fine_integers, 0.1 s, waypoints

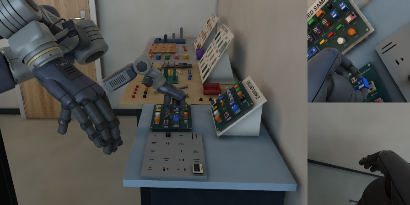R 370 -291 1098, 0 0 -100, 94 -34 0, 96, tips 15 -12 123, 21 106 124, 4 106 125, -13 107 122, -28 104 102. L 499 326 854, 5 0 -100, -100 -4 -5, 7, tips 15 -31 124, 16 -61 126, 6 -45 62, -10 -43 55, -22 -42 51. Base. Camera 546 -759 1355, -11 92 -38, 99 11 -3
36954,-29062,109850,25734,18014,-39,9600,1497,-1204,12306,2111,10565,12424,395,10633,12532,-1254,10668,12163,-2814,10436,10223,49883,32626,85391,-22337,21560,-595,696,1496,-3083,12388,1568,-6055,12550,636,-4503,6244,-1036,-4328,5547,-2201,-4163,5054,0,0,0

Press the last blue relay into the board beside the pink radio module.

36963,-29079,109840,25736,18016,-41,9600,1492,-1200,12307,2112,10562,12425,393,10631,12533,-1256,10666,12164,-2816,10434,10224,49880,32574,85407,-22303,21577,-579,0,1577,-4364,11939,1787,-4749,12123,632,-4507,6238,-1059,-4358,5533,-2122,-4063,5138,-34,-17,0
